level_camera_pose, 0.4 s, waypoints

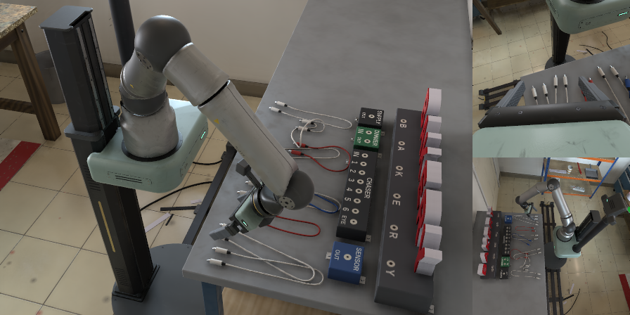R -45 834 775, -59 72 37, 51 -3 86, 110. Base. Camera 1764, -2 65 76, 100 4 0
R489709444441572537551497586110 B500500500

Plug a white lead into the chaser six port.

R494713452440571537552500585110
